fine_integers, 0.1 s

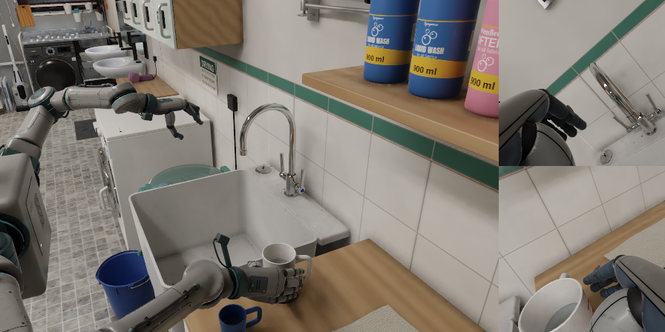R 625 -242 969, 55 68 -48, 77 -63 -2, 93, tips 15 -10 122, 21 104 119, 4 106 123, -13 105 119, -28 101 98. L 555 238 1171, 44 11 -89, -87 -18 -45, 60, tips 15 -10 122, 21 -85 123, 4 -85 123, -12 -86 120, -27 -87 105. Camera 310 -896 1593, 32 84 -44, 93 -37 -3
62474,-24175,96944,-21530,-9987,-12538,9310,1453,-996,12181,2104,10373,11892,365,10555,12304,-1296,10519,11929,-2818,10149,9842,55480,23834,117055,-21315,17269,-3954,5962,1530,-1034,12199,2102,-8479,12336,370,-8512,12258,-1237,-8609,11972,-2737,-8653,10507

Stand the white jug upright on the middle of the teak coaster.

60121,-26958,98645,-21522,-9994,-12536,9274,1458,-998,12178,2104,10418,11907,373,10605,12285,-1290,10525,11925,-2811,10183,9860,55455,23795,117096,-21314,17262,-3949,6016,1536,-1025,12198,2096,-8501,12380,373,-8515,12254,-1241,-8621,11972,-2735,-8652,10512
